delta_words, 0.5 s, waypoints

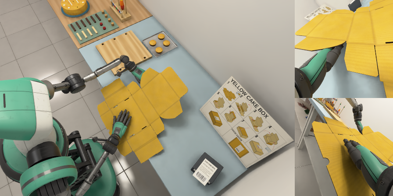R -176 1250 479, 10 92 37, 24 -39 89, 32, tips 56 104 75, 27 144 96, 5 158 97, -17 149 92, -40 125 82. L -37 1195 759, 15 98 -10, -85 18 49, 30, tips 55 -104 74, 27 -143 96, 5 -153 102, -18 -145 98, -39 -121 88. Base. Camera 1965, 0 88 48, 100 1 0

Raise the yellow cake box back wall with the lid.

R left 1 down 9 near 1 tipnear 2 tipleft 1 close 5t500501500i500498502m499490512r498491511l499495505 L left 57 up 40 near 32 tipaway 1 tipleft 2 open 1t501500501r500501500l499498497 B500500500
